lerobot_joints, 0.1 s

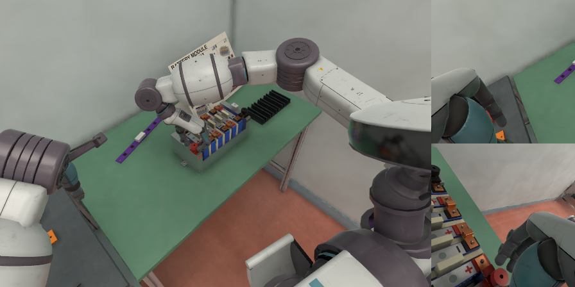R joints 123 1 -104 70 115 -113 -157, 680 110 158, 0 0 -100, -69 -72 0, 31, tips 21 32 153, 34 84 154, 8 84 154. L joints 152 94 -101 130 73 -88 55, 540 480 348, 1 0 -100, -93 -36 0, 11, tips 22 -36 153, 23 -81 155, 9 -54 93. Torso joints 436. Base. Camera 101 331 850, 58 -32 -75, -50 -87 -2
{"right_j1.pos": 123.4, "right_j2.pos": 0.6, "right_j3.pos": -104.2, "right_j4.pos": 70.4, "right_j5.pos": 114.7, "right_j6.pos": -113.1, "right_j7.pos": -157.0, "right_grip.pos": 26, "right_thumb_x.pos": 21.1, "right_thumb_y.pos": 32.2, "right_thumb_z.pos": 152.9, "right_index_x.pos": 34.1, "right_index_y.pos": 83.5, "right_index_z.pos": 154.4, "right_middle_x.pos": 8.4, "right_middle_y.pos": 84.1, "right_middle_z.pos": 154.0, "left_j1.pos": 151.9, "left_j2.pos": 93.7, "left_j3.pos": -100.7, "left_j4.pos": 129.9, "left_j5.pos": 72.8, "left_j6.pos": -88.4, "left_j7.pos": 54.7, "left_grip.pos": 9, "left_thumb_x.pos": 21.7, "left_thumb_y.pos": -35.8, "left_thumb_z.pos": 153.5, "left_index_x.pos": 22.9, "left_index_y.pos": -80.5, "left_index_z.pos": 155.5, "left_middle_x.pos": 8.7, "left_middle_y.pos": -54.3, "left_middle_z.pos": 92.7, "t1.pos": 436.1, "forward.pos": 0.0, "left.pos": 0.0, "turn_left.pos": 0.0}

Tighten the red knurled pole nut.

{"right_j1.pos": 121.7, "right_j2.pos": 1.0, "right_j3.pos": -101.9, "right_j4.pos": 70.2, "right_j5.pos": 112.7, "right_j6.pos": -114.6, "right_j7.pos": -156.3, "right_grip.pos": 25, "right_thumb_x.pos": 21.1, "right_thumb_y.pos": 33.2, "right_thumb_z.pos": 152.9, "right_index_x.pos": 34.1, "right_index_y.pos": 82.5, "right_index_z.pos": 154.4, "right_middle_x.pos": 8.4, "right_middle_y.pos": 83.7, "right_middle_z.pos": 153.6, "left_j1.pos": 151.8, "left_j2.pos": 93.8, "left_j3.pos": -100.8, "left_j4.pos": 129.9, "left_j5.pos": 72.7, "left_j6.pos": -88.3, "left_j7.pos": 54.7, "left_grip.pos": 10, "left_thumb_x.pos": 21.8, "left_thumb_y.pos": -35.5, "left_thumb_z.pos": 153.5, "left_index_x.pos": 22.5, "left_index_y.pos": -80.3, "left_index_z.pos": 155.4, "left_middle_x.pos": 8.7, "left_middle_y.pos": -54.3, "left_middle_z.pos": 92.9, "t1.pos": 437.0, "forward.pos": -0.1, "left.pos": 0.0, "turn_left.pos": 0.0}
